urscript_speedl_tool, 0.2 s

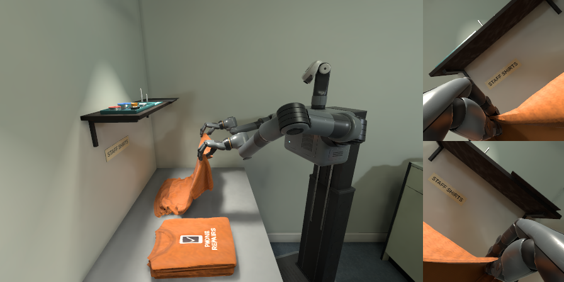R -67 370 1332, -62 78 -2, -78 -62 -2, 0, tips 16 40 124, 24 53 125, 6 51 126, -13 48 121. L -56 377 949, -61 79 -1, 79 61 2, 0, tips 16 -38 124, 24 -52 125, 6 -53 126, -13 -47 121. Base. Camera 722, -1 29 96, 100 2 0

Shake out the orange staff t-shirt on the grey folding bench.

speedl(in_tool([0.000, -0.116, -0.072, 0.20, 0.01, 0.01]), a=5) # right
rq_move(255) # right
set_thumb([0.000, 0.000, 0.000]) # right
set_index([0.000, 0.000, 0.000]) # right
set_middle([0.000, 0.000, 0.000]) # right
set_ring([0.000, 0.000, 0.000]) # right
speedl(in_tool([0.000, 0.115, -0.068, -0.19, -0.02, 0.02]), a=5) # left
rq_move(255) # left
set_thumb([0.000, 0.000, 0.000]) # left
set_index([0.000, 0.000, 0.000]) # left
set_middle([0.000, 0.000, 0.000]) # left
set_ring([0.000, 0.000, 0.000]) # left
set_base([0.000, 0.000, 0.00])
